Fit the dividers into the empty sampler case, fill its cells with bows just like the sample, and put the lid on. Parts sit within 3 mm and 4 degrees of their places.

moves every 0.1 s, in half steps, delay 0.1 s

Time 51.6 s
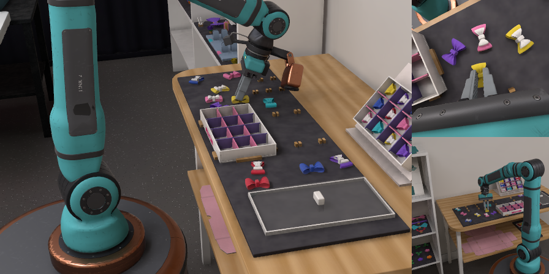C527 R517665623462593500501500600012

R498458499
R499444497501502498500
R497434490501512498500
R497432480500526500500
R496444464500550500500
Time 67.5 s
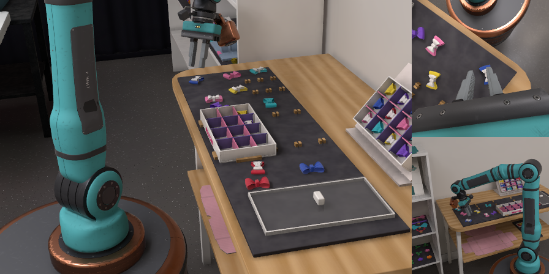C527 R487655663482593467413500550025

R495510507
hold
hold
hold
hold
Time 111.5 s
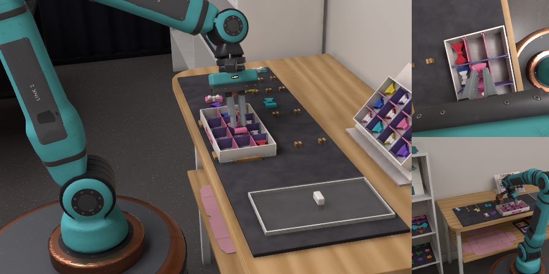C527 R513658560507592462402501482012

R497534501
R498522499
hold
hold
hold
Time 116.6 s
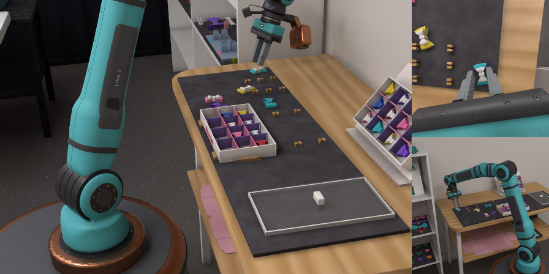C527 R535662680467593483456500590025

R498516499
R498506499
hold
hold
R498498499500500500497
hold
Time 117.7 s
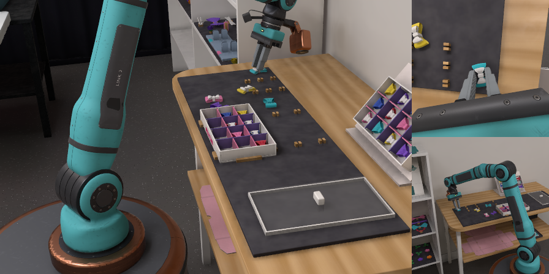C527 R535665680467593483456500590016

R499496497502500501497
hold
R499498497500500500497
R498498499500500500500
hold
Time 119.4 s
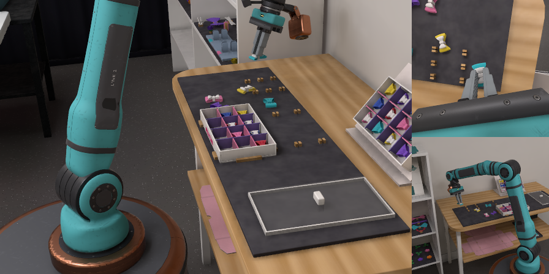C527 R534650670468593481448500585012

R472496326500452500500
R472498320498450499500
R470498319498450499500
R471500317498450499500
R473500318498450499500
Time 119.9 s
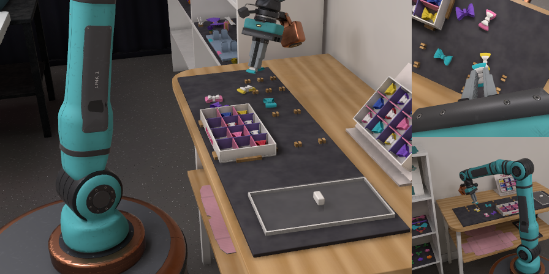C527 R529650636475593472424499565012

R473498318498450499500
R473498318498450499500
R473498318498450499500
R472500320498450499500
R472500320499450497500
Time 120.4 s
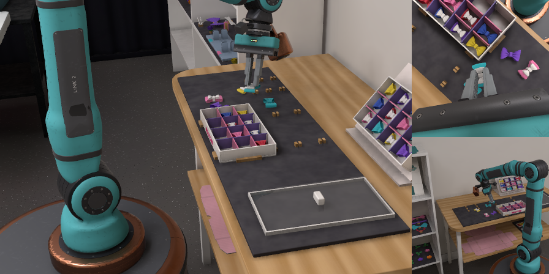C527 R524651602486593466407499537012

R472500320498448499500
R472498320498448499500
R473498322498450499500
R474498327498452499500
R476502344498456499500
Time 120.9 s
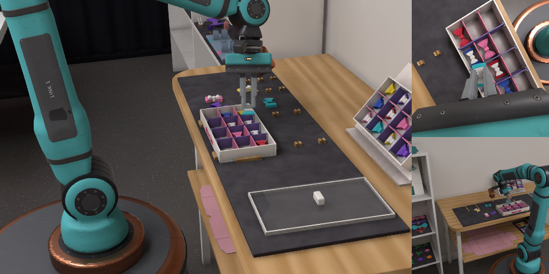C527 R519651567498593463400499504012

R480508369498462499500
R485518407498474499500
R490522441498484499500
R494518470
hold
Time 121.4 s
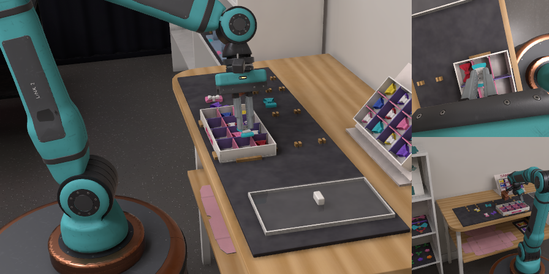C527 R516653547505593464401499484012

hold
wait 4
R499500502
hold
hold
hold
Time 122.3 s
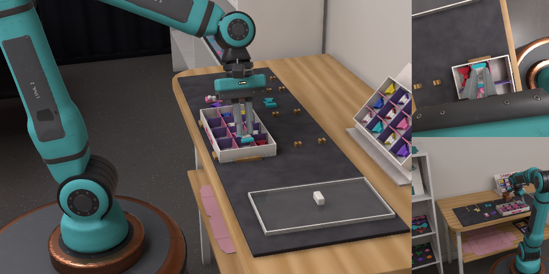C527 R516655545506593463402499482012

hold
R497506501
R497516501
R496530501500502500500
R497538501
R496540501
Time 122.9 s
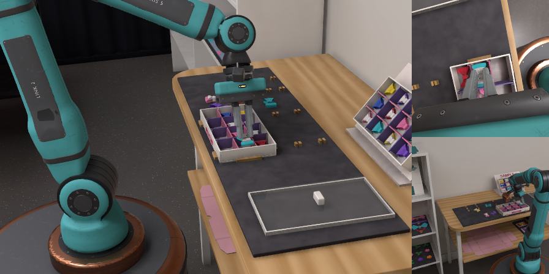C527 R516659545506593463401499483012

R497534501
hold
R498510499
hold
hold
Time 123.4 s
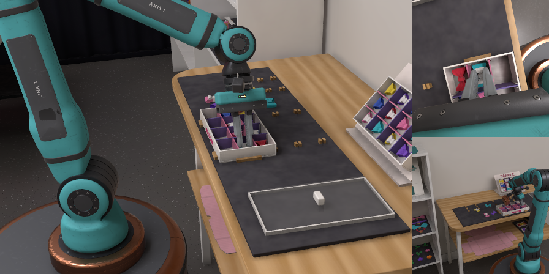C527 R516663545506593463401499483012

hold
R497498501500500500504
hold
hold
R500488500
R500478500
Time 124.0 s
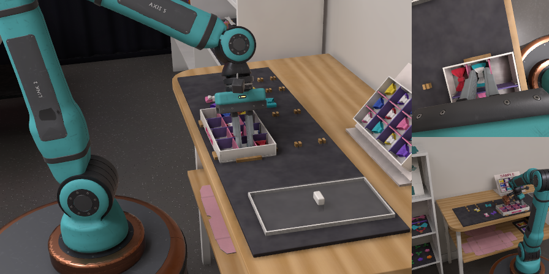C527 R516663545505593463401499483016

R500460500
R497446501
R496432511501494498500
R495430526501486498500
R489446553500472500500
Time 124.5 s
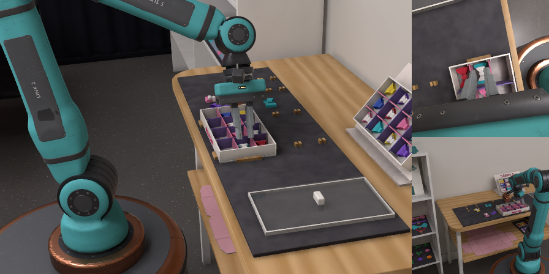C527 R516655546506593463402500482016

R485466582498458499509
R480488612500440500500
R476500636500428500500
R472506654500418500500
R469510666502414501500
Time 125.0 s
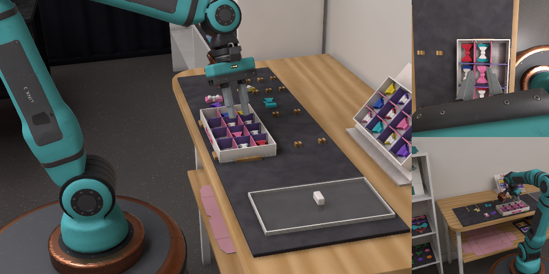C527 R513650564518593467413499451025

R467510671503412499500
R467512673502412501500
R467510673503410499500
R467510673502410501500
R465510666504414501500
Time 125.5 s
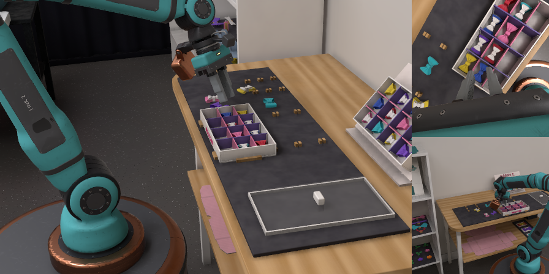C527 R507652593533592480449499414025

R466512656504422501500
R471514632504432501500
R475518608502444501500
R483522575502462501500
R489524547502476501500
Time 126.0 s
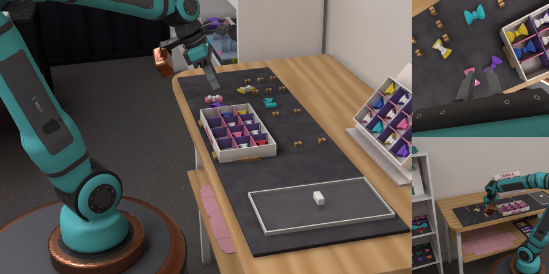C527 R501654623538593499500499400025

R494520523
hold
hold
hold
hold
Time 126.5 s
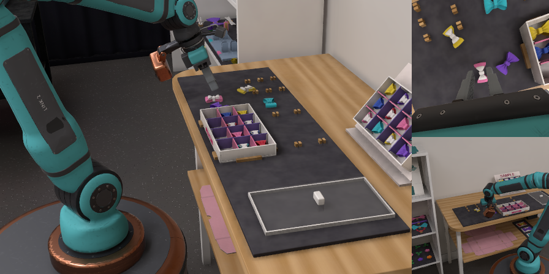C527 R500658627537593503508500400025

R499512502
R502524501500498500500
R502536501
R502536501
R500528500
R499518502
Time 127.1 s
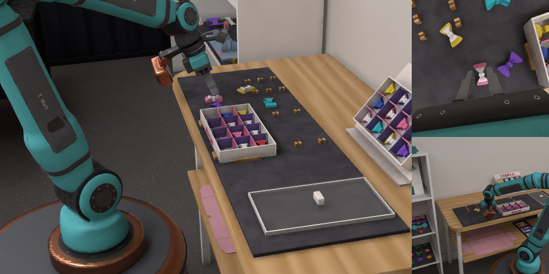C527 R501662627537593503509500400025

hold
R497502501
hold
R498498499500500500497
hold
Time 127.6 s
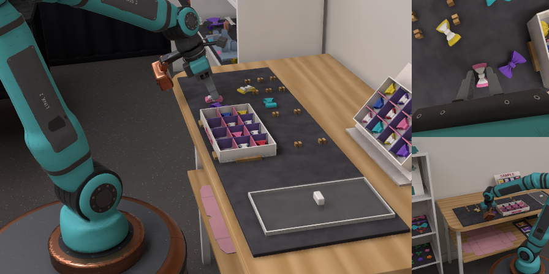C527 R501665628537593503509500400024

R498498499500500500497
hold
R498498499500500500497
hold
R498498499500500500497
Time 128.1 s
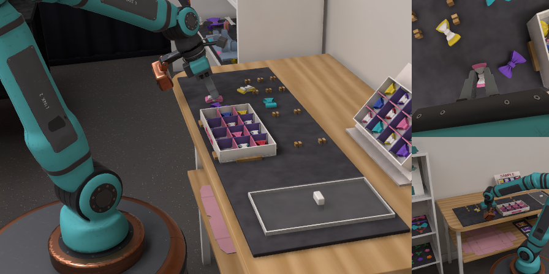C527 R501665628537593503509500400016

hold
R497498501501500498497
hold
hold
R500498500500500500500
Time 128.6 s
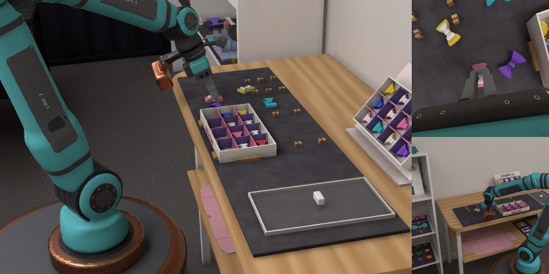C527 R501664628538593504509500400012

hold
hold
hold
hold
R497488501
R497478501
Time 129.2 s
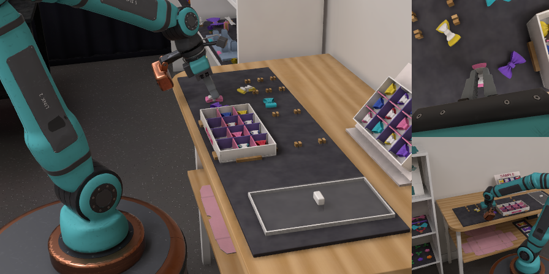C527 R501664628537593503509500400012

R497460501
R499446497500502500500
R498434487500514500500
R497430473500528500500
R497444450500552500500
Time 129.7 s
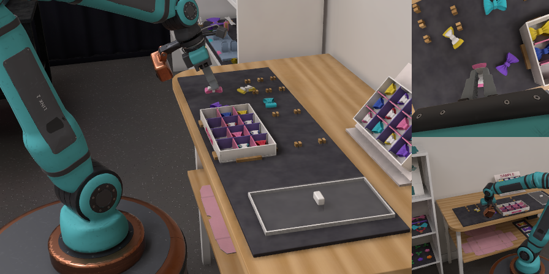C527 R501655626537593502503501400012

R494464428498574499500
R494484411498594499500
R491494401498604499500
R490500398498608499500
R488502398498610499500
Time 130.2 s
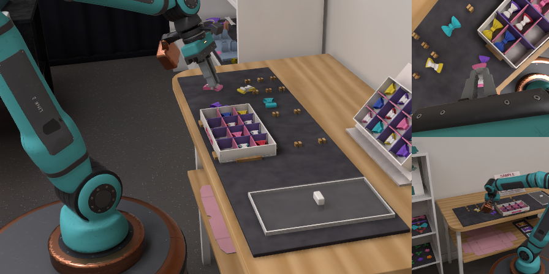C527 R500651610532593481448500415012

R486502399498608499500
R486504403498606499500
R485508414498594499500
R488514428498580499500
R491520448498558499500
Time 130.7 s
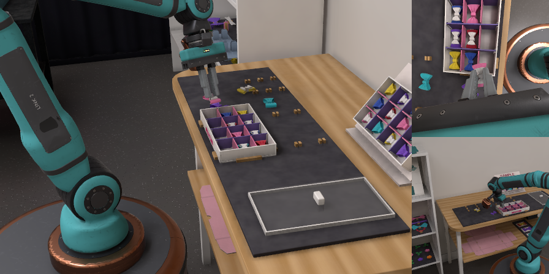C527 R498652592513593465406500466012

R493522466498538499500
R495516483500520500500
R496508492
hold
R498500499
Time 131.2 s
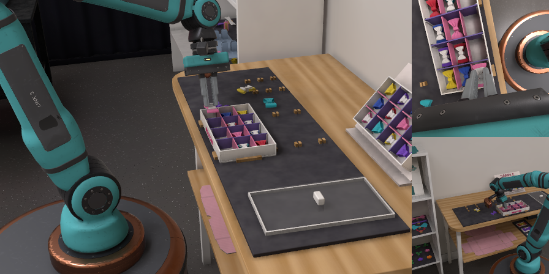C527 R497655588507593463402500482012

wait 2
R497506501498498499500
R496516501
R496530501499498497500
R497538501
R497540501
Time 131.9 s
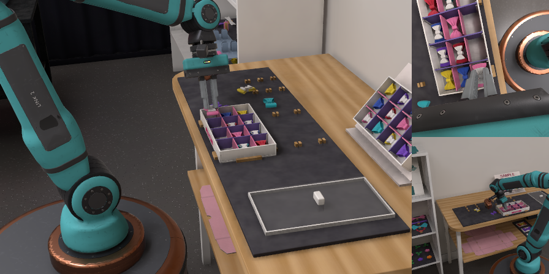C527 R497658588508593463402501481012

R497536501
hold
R498512499
hold
hold
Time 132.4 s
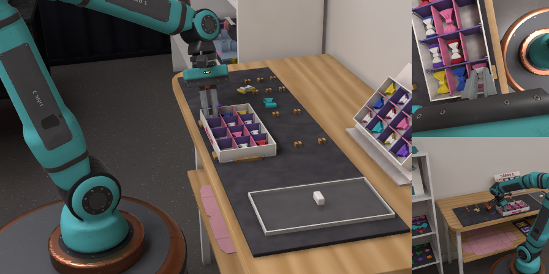C527 R497663588508592463402501481012

hold
R498498499500500500504
hold
R498494499
R497484501
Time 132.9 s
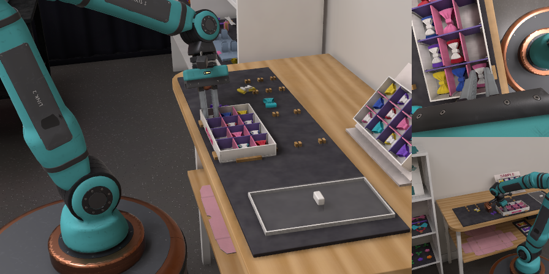C527 R497664588508593463402501481016

R497468501
R497452501
R505440504
R514430509
R535438521500504500500
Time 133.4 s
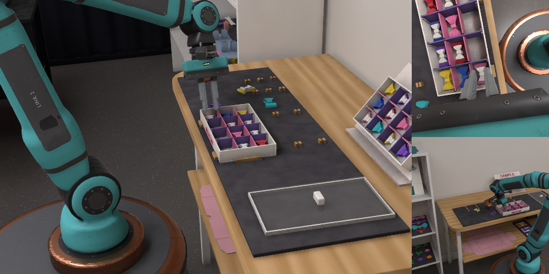C527 R497656588508593463402501481016

R560458539500506500500
R590484556499510502509
R614504572499512502500
R630514582499514502500
R637516586500514500500
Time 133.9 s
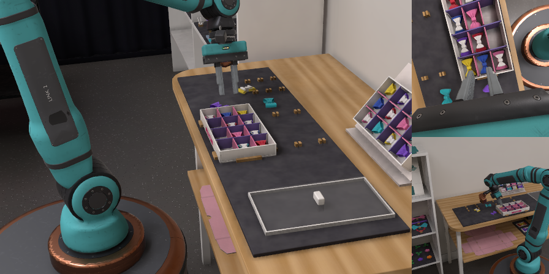C527 R514651599505593463401500487025

R630520582500514500500
R616522572500512500500
R590526556
R559526536501506498500
R531522520
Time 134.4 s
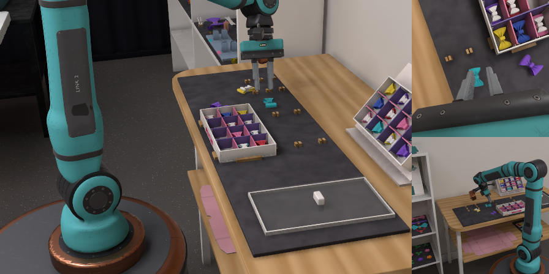C527 R535655612502593462400499494025

hold
R504506501
hold
hold
hold
hold
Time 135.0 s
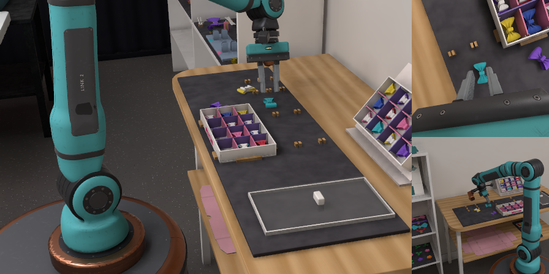C527 R538658613502593462400500496025

hold
hold
R497496497
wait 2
R499510497
R499524497
R499536497
R496536499
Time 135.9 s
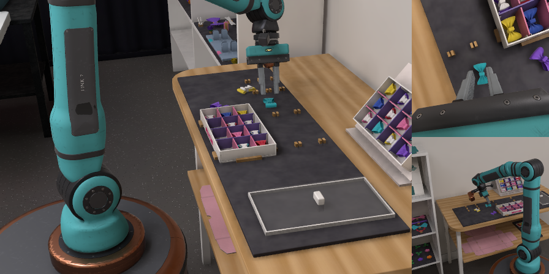C527 R538661613502593462400500496025

R496528499
hold
R498506499
hold
R498498499500498500497
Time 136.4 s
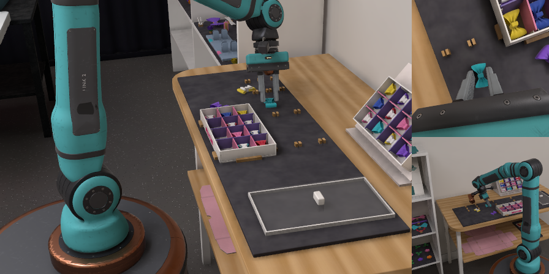C527 R538665613502593462400500496025

R498498499
R498498499500500500497
hold
R498498499502500501497
hold
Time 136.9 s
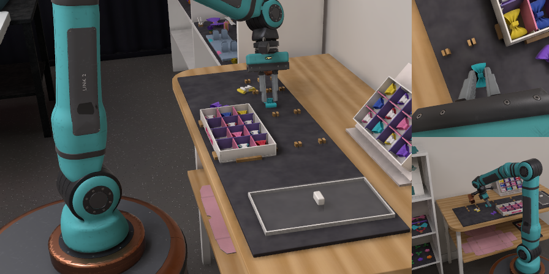C527 R538665613502593462400500495016

R499498497500500500497
hold
R498498499500500500497
hold
hold
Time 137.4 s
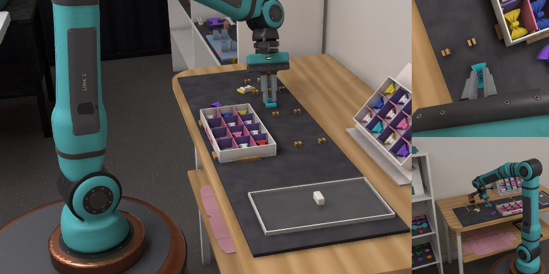C527 R538665613502593462400500495012

hold
R499488497
R499476497
R499458497
R497444497
R487430489
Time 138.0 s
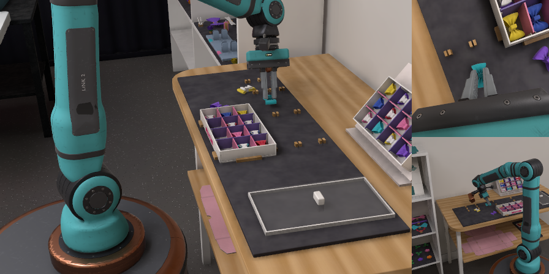C527 R538660613502593463400500495012

R475426476500498500500
R449442447500496500500
R424464421500492500500
R400486395500490500500
R385496379498488499500
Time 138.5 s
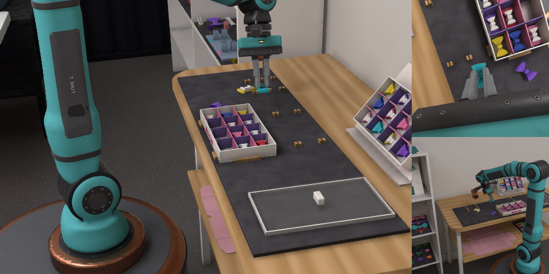C527 R528651603503593463400500492012

R375500369498488499500
R373502369498488499500
R383506378500490500500
R398512395500492500500
R426518424500494500500
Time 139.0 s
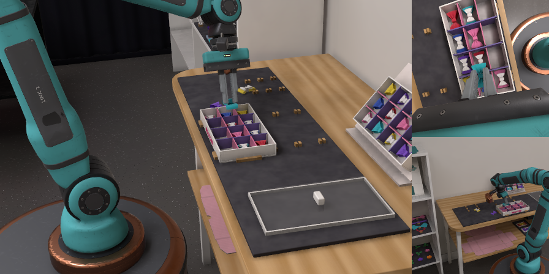C527 R506652579506593463401500484012

R453524453
R477520477
hold
hold
hold
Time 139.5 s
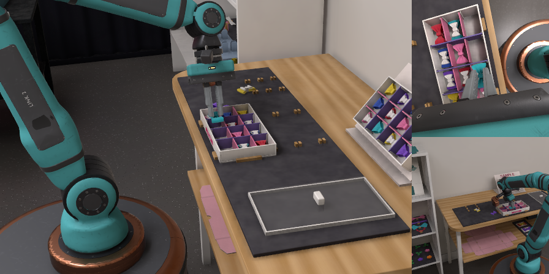C527 R500655573507593463402500482012

hold
hold
hold
hold
R499498504
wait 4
R497508501
R497518501
